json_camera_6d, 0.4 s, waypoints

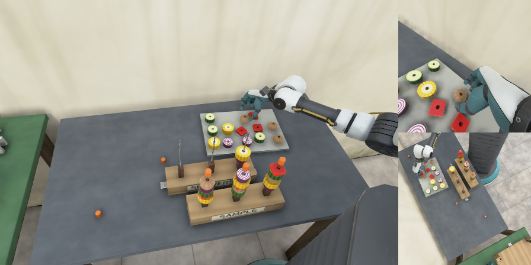R 191 -81 1042, -34 72 61, -44 -69 57, 33, tips 15 13 124, 15 80 125, 6 43 74, -10 40 66, -21 39 60. Base. Camera 791, 4 -65 -76
{"arm": {"position": [0.191, -0.081, 1.042], "rotation": [-0.832, 0.069, -0.550, -0.436, -0.693, 0.574], "gripper": 0.033, "thumb": [0.015, 0.013, 0.124], "index": [0.015, 0.080, 0.125], "middle": [0.006, 0.043, 0.074], "ring": [-0.010, 0.040, 0.066], "little": [-0.021, 0.039, 0.060]}, "base": [0.000, 0.000, 0.000]}

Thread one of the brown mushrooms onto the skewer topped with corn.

{"arm": {"position": [0.191, -0.070, 1.053], "rotation": [-0.833, 0.070, -0.549, -0.436, -0.693, 0.574], "gripper": 0.033, "thumb": [0.015, 0.013, 0.124], "index": [0.015, 0.080, 0.126], "middle": [0.006, 0.043, 0.075], "ring": [-0.010, 0.040, 0.066], "little": [-0.021, 0.039, 0.060]}, "base": [0.000, 0.000, 0.000]}
